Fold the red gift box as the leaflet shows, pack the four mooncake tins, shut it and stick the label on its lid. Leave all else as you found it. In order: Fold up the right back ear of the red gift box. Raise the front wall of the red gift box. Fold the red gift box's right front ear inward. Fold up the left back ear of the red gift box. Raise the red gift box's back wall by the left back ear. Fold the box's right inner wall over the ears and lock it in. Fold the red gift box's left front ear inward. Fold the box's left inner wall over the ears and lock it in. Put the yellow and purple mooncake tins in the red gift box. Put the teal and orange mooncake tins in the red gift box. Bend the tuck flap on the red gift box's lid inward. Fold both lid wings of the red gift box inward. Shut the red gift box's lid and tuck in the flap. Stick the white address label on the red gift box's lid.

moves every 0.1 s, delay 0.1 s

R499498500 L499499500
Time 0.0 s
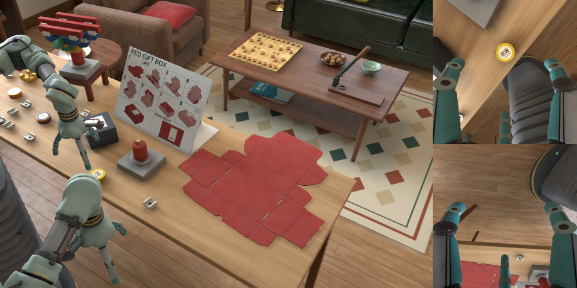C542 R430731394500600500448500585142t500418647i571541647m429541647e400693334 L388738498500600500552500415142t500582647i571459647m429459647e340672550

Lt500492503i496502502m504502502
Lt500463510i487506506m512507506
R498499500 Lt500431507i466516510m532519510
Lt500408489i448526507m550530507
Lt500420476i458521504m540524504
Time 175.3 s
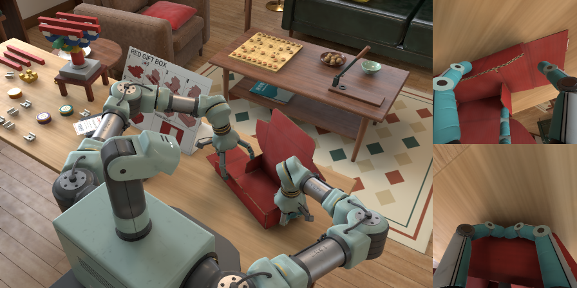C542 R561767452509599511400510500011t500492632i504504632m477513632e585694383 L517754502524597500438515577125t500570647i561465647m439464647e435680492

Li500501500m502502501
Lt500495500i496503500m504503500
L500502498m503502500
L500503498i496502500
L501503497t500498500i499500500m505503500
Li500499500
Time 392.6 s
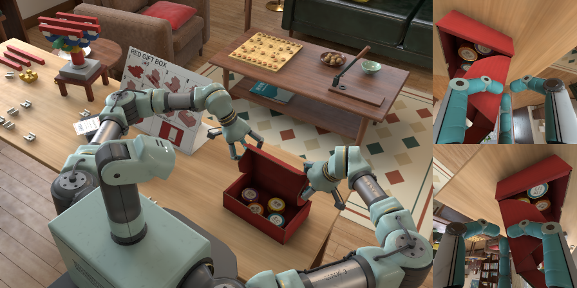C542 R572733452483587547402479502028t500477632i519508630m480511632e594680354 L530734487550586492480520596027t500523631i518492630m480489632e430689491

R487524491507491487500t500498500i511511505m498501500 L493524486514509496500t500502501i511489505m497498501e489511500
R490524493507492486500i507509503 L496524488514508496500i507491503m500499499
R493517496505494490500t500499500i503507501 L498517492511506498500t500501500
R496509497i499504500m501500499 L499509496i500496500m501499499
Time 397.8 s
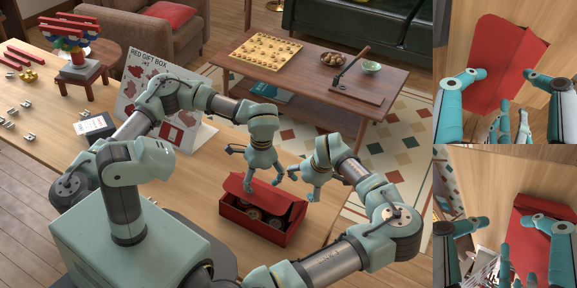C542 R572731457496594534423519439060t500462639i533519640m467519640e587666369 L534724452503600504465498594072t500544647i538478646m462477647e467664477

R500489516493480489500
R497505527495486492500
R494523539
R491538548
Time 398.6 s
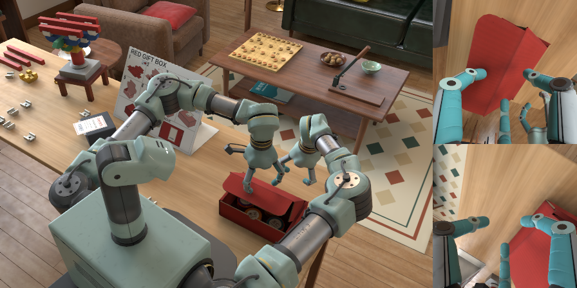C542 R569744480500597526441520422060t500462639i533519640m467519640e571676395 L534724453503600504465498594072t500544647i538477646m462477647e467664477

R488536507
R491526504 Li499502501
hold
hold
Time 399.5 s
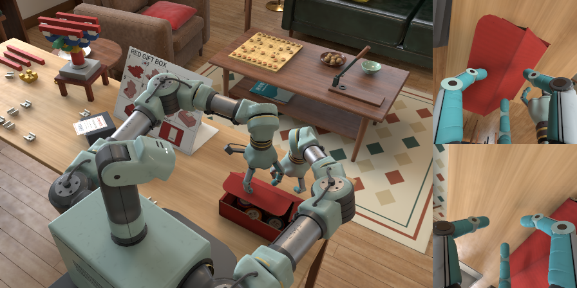C542 R565756483500596526441521422060t500462639i533519640m467519640e569683398 L534724452503600504465498594072t500544647i538478647m462477647e467664477

R483501491500492500500 L496499487500492500500
R483501490500491500500 L496499487500491500500
R488500492 L497499490i501500500
R493500495500496500500
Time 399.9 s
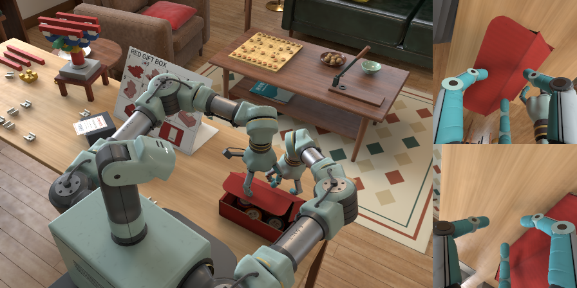C542 R560757480497596526448521417060t500462639i533519640m467519640e571682396 L533724449503600504457498590071t500544647i537479647m462477647e468665477

Li501499500
hold
hold
R498499497 L498503497505500497500i502498500
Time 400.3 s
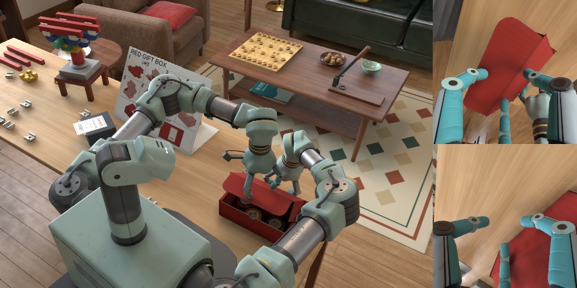C542 R559757480497596526450521416060t500462639i533519640m467519640e571682396 L533724448503600504455498590071t500544647i537479647m462477647e468665477

R496499496 L496508494510499494500
L495512492513499491500
R497498497 L495514491514499491500i501498500
L496513494513500491500
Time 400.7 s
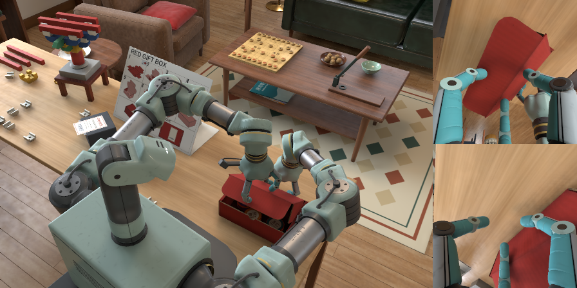C542 R558757479497596526450521416059t500462639i533519640m467518640e571682396 L532727447511598516454491588072t500544647i539478646m462478647e468665477

Rm500502500 L498511496513500492500
L499509498513500492500
L500509500512500492500
L503509504510500494500
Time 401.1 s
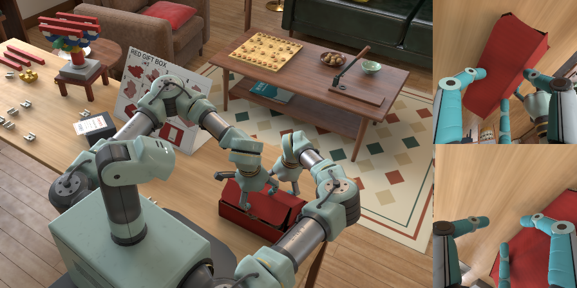C542 R558757479497597526450521416059t500462639i533519640m467518640e571682396 L532731446520593530453482586073t500544647i540478646m462478647e470665476

Rm500503500 L506508510507500495500
L510505516504500498500i498500500
Ri499501500 L512504520501500499500i496500500
L510508516498500501500i494502500
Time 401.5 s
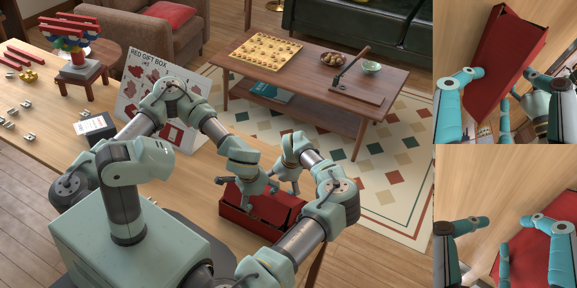C542 R558757479497597526450521416059t500462639i533518640m467518640e571682396 L535733451523591536452479585075t500544647i543476646m462477647e470666476

Rm500503500 L505516508496500502500i493502500e498513504
L500522500496500503500i492503500
Rm500504500 L497523496496499503500
L497517496i494503500
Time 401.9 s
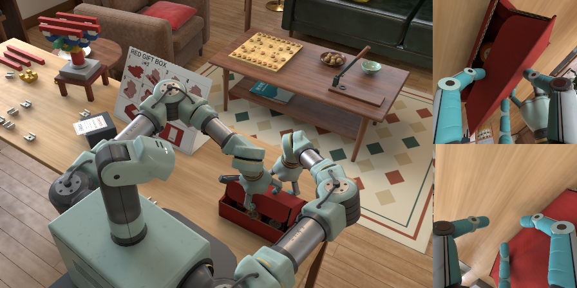C542 R558757479497597526450521416059t500462639i533519640m467518640e571682396 L536739452521593531453481586075t500544647i540476647m460479647e470670477

Rm499504499 L497510497498500501500i493503500
Lt500496499i494504499m506501499
Lt500493499i491506499m509503499
Ri500501499m499504500
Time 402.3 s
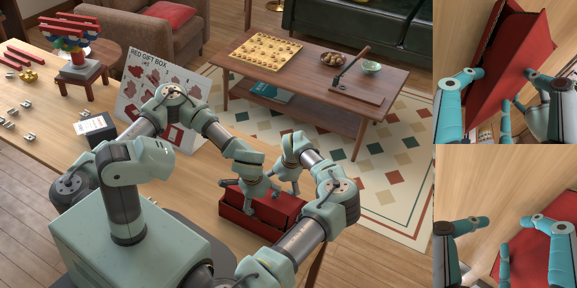C542 R558757479497597526450521416059t500462639i532519640m467519639e571682396 L535742451520593530453482586075t500544646i541475647m460479646e470672477

R499499498501499500500
Ri501500500m499504501 L497502496496500503500
L494503492492500505500
L492504489489500507500
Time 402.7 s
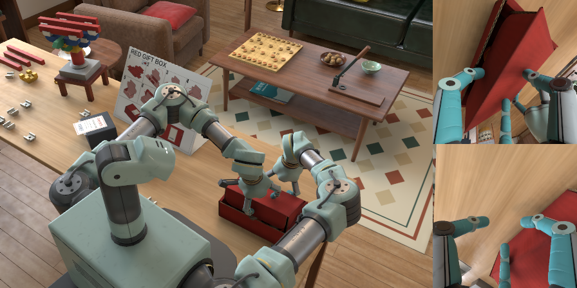C542 R558757479497596527450521416061t500462639i533519639m467520639e571682396 L535742451519594528453483587071t500542646i540476647m462481646e470673477

L491504488488499508500
Rm500501500 L493505490487499508500t500496498m507501499
Rm501500500 L495506493487500508500m506500499
L497507496487500508500t500500499i499501500m503498500
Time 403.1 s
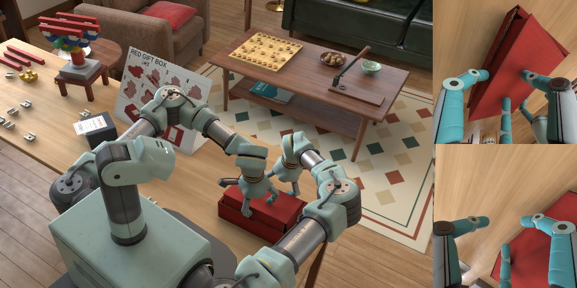C542 R558757479496596527450521416061t500462639i533519639m466522640e572682395 L533744447510598515454491588060t500538645i533481646m465483646e470676478

Rm501499500 L498508498488500507500t500503501i502499500m501497500
Rm500498500 L498510498489500507500t500506502i505497500m496494501
R499496500m500498500 L498511498491500506500m496493502
R501484502 L498510497494501504500m495492501
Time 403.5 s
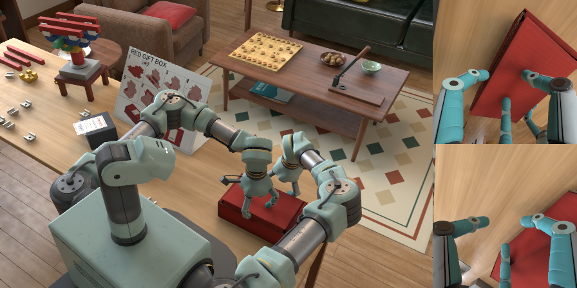C542 R558757479497596527450522416061t500462639i533519639m467520640e572682395 L532747447502600503454499589067t500542646i536479646m464481646e469680478

R503470505 L499507498m496494501
R504458507 L499505498
R506456504 L499504499m497496501
R514463487 L499498499
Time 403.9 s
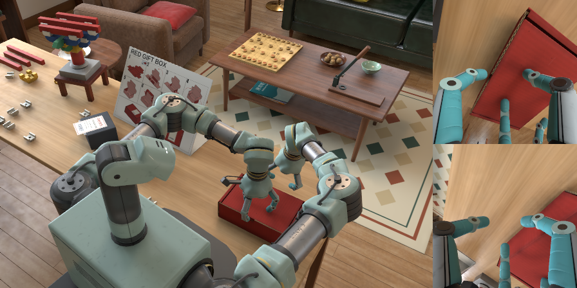C542 R560746481497596527450522416060t500462639i533519639m467519640e571676396 L532749446501600500454500589071t500543646i537478646m461477646e469681478

R524472467 L499490499
R533478451 L500484498
R535480445 L500481498m501502500
R535481444e531483449 L499481498m502503499
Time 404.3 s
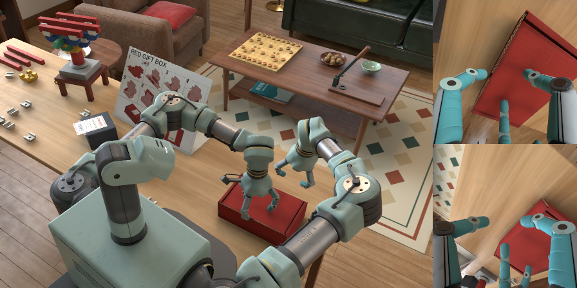C542 R569737468497596527450522416060t500462639i533519639m467519640e581669382 L532745446501600500455500589073t500543646i537478646m459475647e469679478

R534481445e527485449 L498481501500501500500t500496495i497502495m503503499
R534481446 L494483510501507500500t500492491i490506486m509506489
R532482449499500500500 L490485520502514500500t500489487i490506487m510506487
R522487463 L487487528503519500500t500489491i491505492m510506488
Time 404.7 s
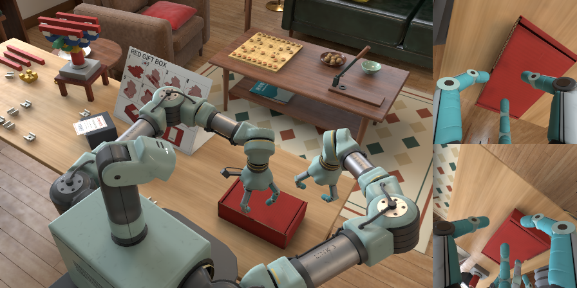C542 R581731449497596527450522416060t500462639i533519639m467519640e589664363 L531740449501600501461499592054t500535638i529483635m469482639e467674479

R510492481 L485488530504521500500i497502497m503502494
L485488530504522500500t500496498i497502499m504502497
L484488531504522500500t500499501m500501500
L485488531504522500500t500502504i492505497m507505497
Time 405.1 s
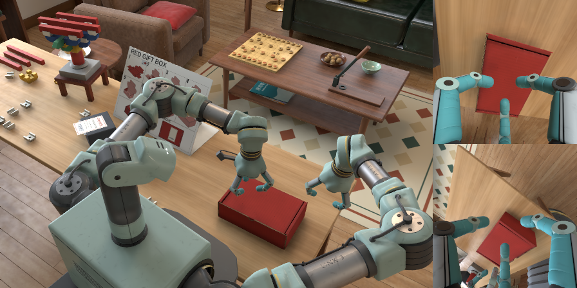C542 R584730444497596527450521416060t500462639i533519639m467519640e591663359 L526736460501600505485495599042t500528633i525486632m474484633e460669482

L485488530504522500500t500506503i499500500m502502500
L485488529504522500500t500499498i501499501
L485488529504522500500m499499501
L485488530504522500500
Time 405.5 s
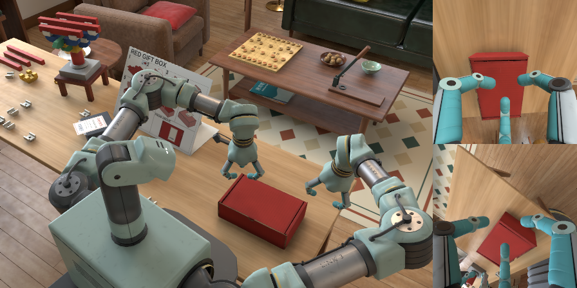C542 R584730444497596526450521416060t500462639i533519639m467519640e591663359 L522732470504600509511491599040t500529634i523486633m476487632e453665484

L485488530504522500500
L486487530504522499500
L485488530504522500500
L485488530504521500500
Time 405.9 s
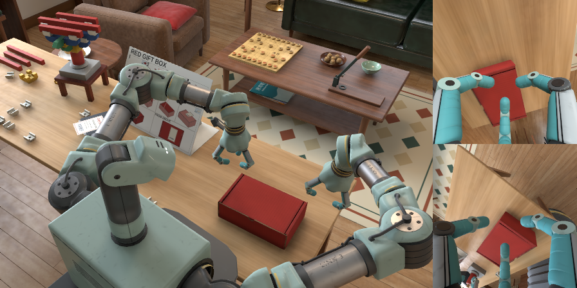C542 R584730444497596526450521416060t500462639i533519639m467519640e591663359 L517729481507599512537486592040t500528633i524486633m476486632e444661486

L486489529504520500500
L490492520503514500500
hold
hold
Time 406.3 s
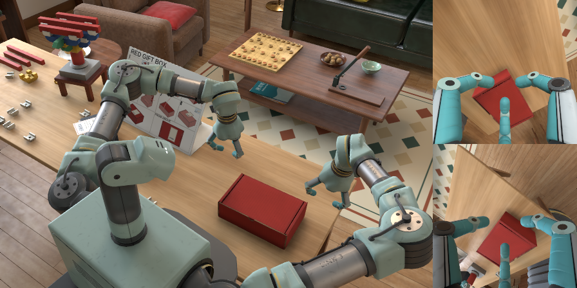C542 R584730444497596526450521416060t500462639i533519639m467519640e591663359 L514726489509599514553483583040t500528633i524486633m476486632e439660487

hold
hold
R495496481498502498500t500505497i495497494m505497494 L501502490497507497500t500494500i495503500m504502500
R489494462497505497500t500510493 L504505482494514494500
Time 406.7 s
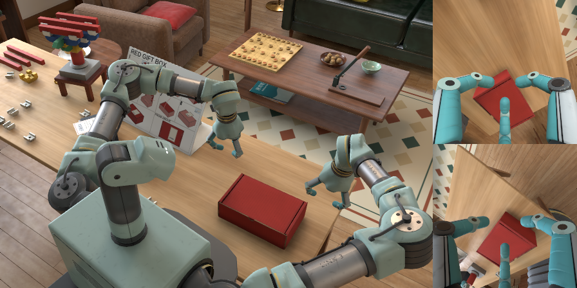C542 R583730444497597526450521416058t500463639i532519639m468519639e591663358 L514726488510599514554483582038t500527633i524486633m476486632e438660487

R485492446495507495500t500504495i496497494m504497494 L507508475492519492500m504502500
R483493442495507495500i496498497m504498497 L510508473492520491500t500497500i495503500m504502500
R484493442494507495500i496498499m504498499 L512508473491520491500t500498500m504502500
R485494443494507496500t500500499 L512508474491519490500t500497500m504502500
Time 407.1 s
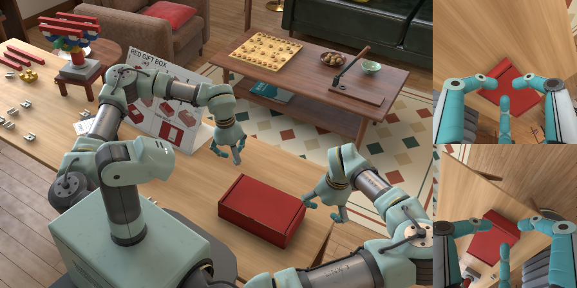C542 R578727425505598521444520419046t500467634i526515633m474515633e593658345 L518729479521598501570485570026t500521633i518490633m481489633e436666489

R485493444494508496500t500502499 L512506474492519490500t500500499i497502498m502502499
R485493447495507496500t500503499i499499500m501499500 L512505473492518488500t500495496i491505494m508505495
R489495462496505497500t500504500 L511502473493518487500t500499499i497502499m502502499
Rt500500501i497498499m503498499 L511501473493518487500t500496498i495503497m506503497
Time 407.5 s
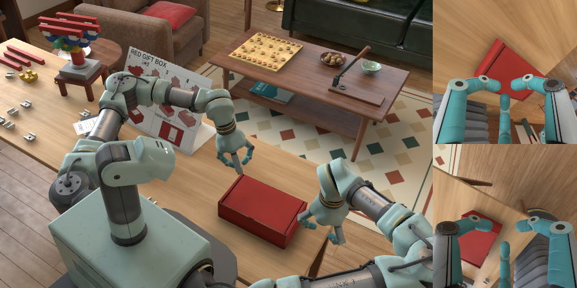C542 R574726407511598515439518423041t500470632i524514633m476514633e593655334 L522731470532594485582481554014t500518630i511493629m487493630e434673490

Rt500505498i492495496m509495496 L511499473493517486500t500501502i505497503m497498503
R499499500t500501500i501500500m499500500 L511498473493517485500
Ri502501501m498501501 L510496473493516484500
L509493472493515483500
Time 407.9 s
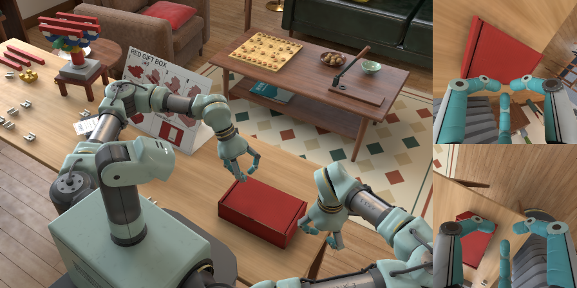C542 R573726406511599513438517423036t500472632i522513632m478513632e593655333 L527731460542586470587470539020t500519632i515491632m485491632e432681491

L509491473494514483500
Rm499501500 L509490474494513482500
L509488475494513481500
L509487476494512480500
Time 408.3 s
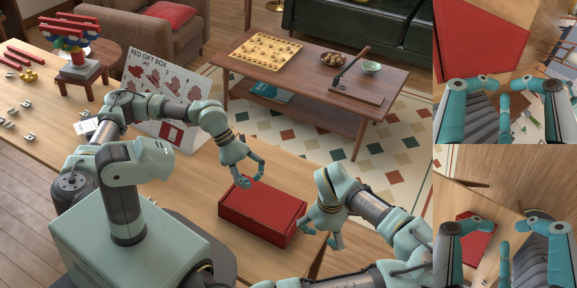C542 R573726406511599513438517423039t500472633i524513633m476514633e593655333 L530728451553573457585455527021t500519632i516491632m484491633e430689491

L508484476495511480500
L507483477495509480500
L506481479495508479500
L506480480495507479500
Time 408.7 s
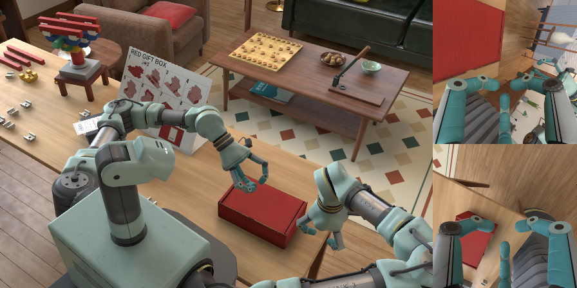C542 R573726406511599513438517423039t500472633i524513633m476514632e593655333 L533722443562556445575438521021t500519632i516491632m484491633e429697490

L506477482495506478500
L505475483495504477500
L504474485495503476500
L503473487496502476500
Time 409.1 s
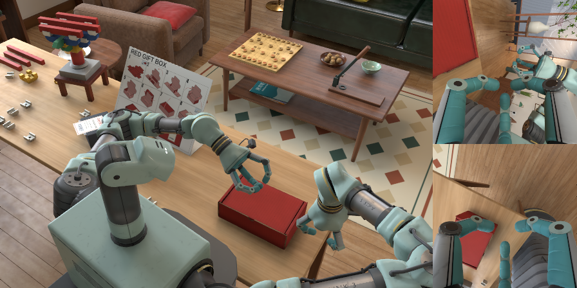C542 R573726406511599513438517423039t500472633i524513633m476514632e593655333 L536713437571535439558421521021t500519632i516491632m484491633e427706489

L503472489496500477500
L503472490496499477500
L502471492496498477500
L501470493496497477500
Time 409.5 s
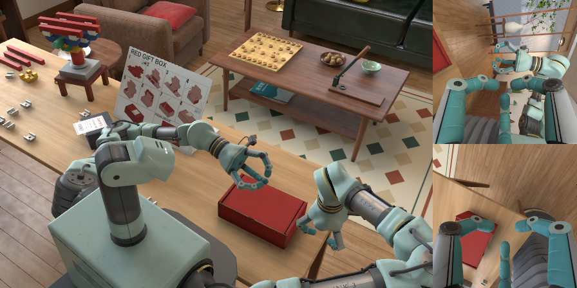C542 R573726406511599513438517423039t500472633i524513633m476514632e593655333 L537704433577512438534410526021t500519632i516491632m484491633e426716486

L499469495495495478500
L498469496495494478500
L497468498495492478500
L497468499495491478500
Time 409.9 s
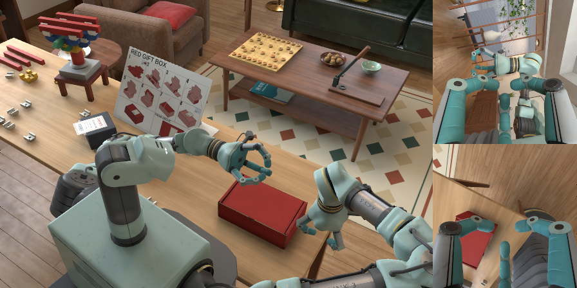C542 R573726406511599513438517423039t500472633i524513633m476514632e593655333 L537693432581488443508406532021t500519632i516491632m484491633e426726481

L496468500494490478500
L495469500494490479500
L494471502494488481500
L494475505494487483500
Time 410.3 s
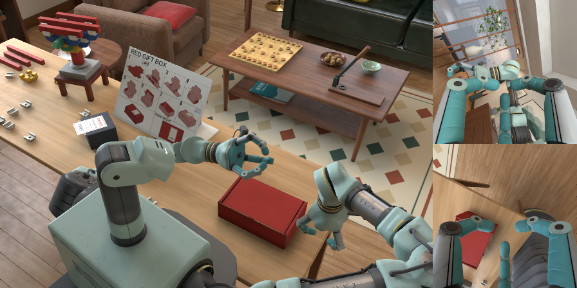C542 R573726406511599513438517423039t500472633i524513633m476514632e593655334 L536682433582464455481410538021t500519632i516491632m484491633e427733477

L495486513494485489500
L498498522495484495500
L501508530497481502500
L503516535498480506500
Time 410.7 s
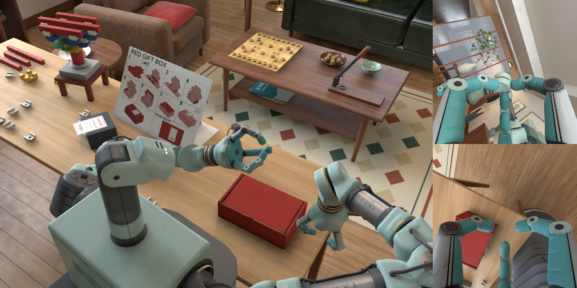C542 R573726406511599513438517423039t500472633i524513633m476514632e593655334 L536679440585454473466414539021t500519632i516491632m484491633e423723483

L503521536500479509500
L502526537501479511500
L499528535502480513500
L497530534502481514500
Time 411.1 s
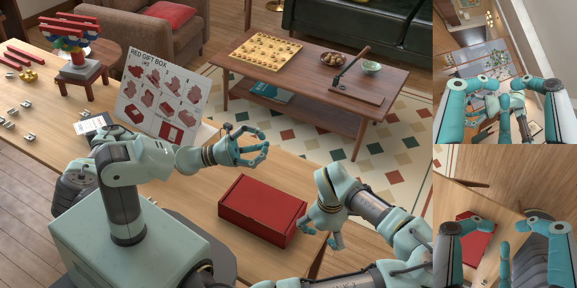C542 R573726406511599513438517423039t500472633i524513633m476514632e593655334 L537688454594465494468410530021t500519632i516491632m484491633e419714486

L495531533503482515500
L494532532504483515500
L492532532505484516500
L490533530505485517500
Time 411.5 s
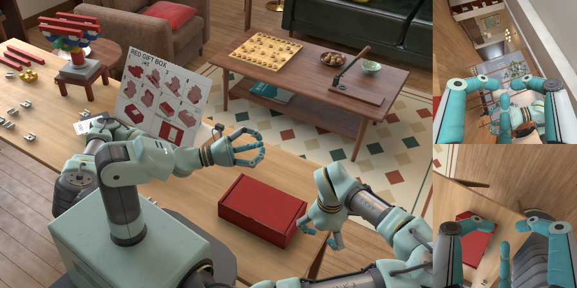C542 R573726406511599513438517423039t500472633i524513633m476514632e593655334 L536700465597482513479404520021t500519632i516491632m484491633e415709488

L487533529505485518500
L484534527505486518500
L482534525505487519500
L481535524506488520500e494484503
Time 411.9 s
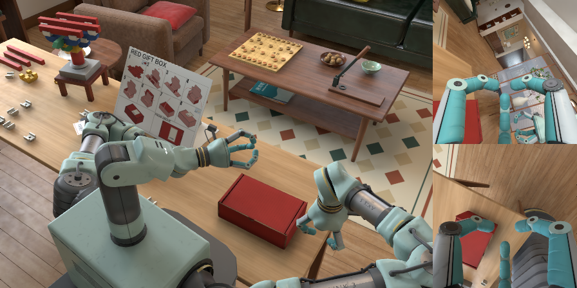C542 R573726406511599513438517423039t500472633i524513633m476514632e593655334 L531713476596501529497401512021t500519632i516491632m484491633e412704489

Re499497502 L483531519505491518500e496485503
L486524514504493514500
L490514508502496509500
hold
